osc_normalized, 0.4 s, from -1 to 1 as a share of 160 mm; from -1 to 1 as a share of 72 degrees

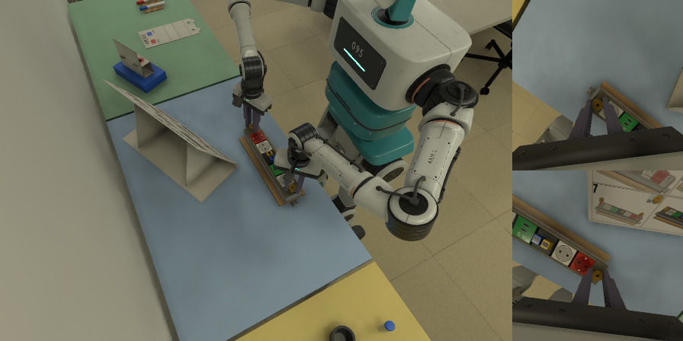R 386 -147 73, 0 -1 -100, 45 -89 1, 23. L 369 138 72, 0 -1 -100, 76 -65 0, 24. Base. Camera 675 532 947, -22 -48 -85, -91 40 1

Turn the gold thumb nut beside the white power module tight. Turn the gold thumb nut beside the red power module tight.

[0.000, -0.001, 0.000, 0.003, 0.001, -0.661, 1.00, 0.000, 0.000, 0.000, 0.003, 0.000, -0.659, 1.00, 0.000, 0.000, 0.000]
